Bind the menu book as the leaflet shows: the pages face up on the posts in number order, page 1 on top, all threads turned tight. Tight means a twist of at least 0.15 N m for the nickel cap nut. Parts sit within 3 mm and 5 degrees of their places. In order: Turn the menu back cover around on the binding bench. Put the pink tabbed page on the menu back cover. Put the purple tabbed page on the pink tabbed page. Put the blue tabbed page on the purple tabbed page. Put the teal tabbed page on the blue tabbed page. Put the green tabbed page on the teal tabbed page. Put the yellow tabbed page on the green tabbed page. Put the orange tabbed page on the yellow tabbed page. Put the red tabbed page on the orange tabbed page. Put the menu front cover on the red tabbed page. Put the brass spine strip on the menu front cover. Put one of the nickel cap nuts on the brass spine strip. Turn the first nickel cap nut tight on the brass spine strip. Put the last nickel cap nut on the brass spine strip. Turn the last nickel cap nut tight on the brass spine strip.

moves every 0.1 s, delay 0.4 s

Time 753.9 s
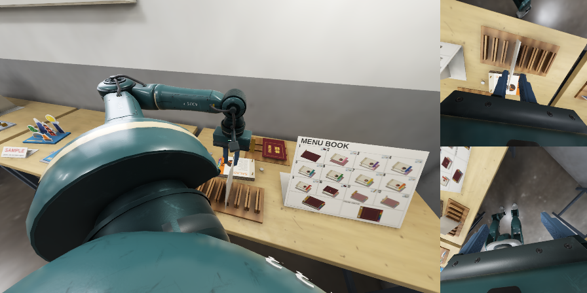C541 R599540235500600500551500414110e595497161 L510596341500600500403500526023e435539347 E559540

L500520500
L500519500500500500494
L500516500
L500513500
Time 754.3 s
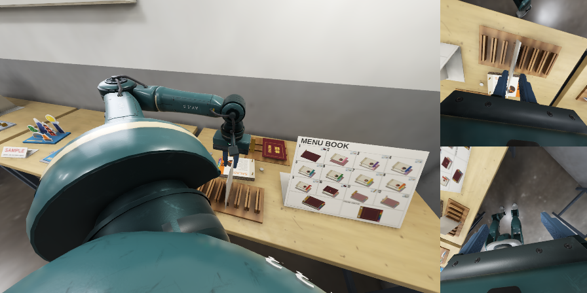C541 R599540235500600500551500414110e595497161 L510601341500600500403500526023e436539347 E559540

L500508500
hold
hold
L500499500500500500485
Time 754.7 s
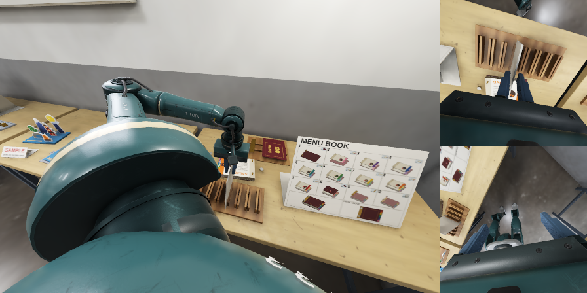C541 R599540235500600500551500414110e595497161 L509609341500600500403500526015e437540348 E559540

hold
L500500500
hold
hold
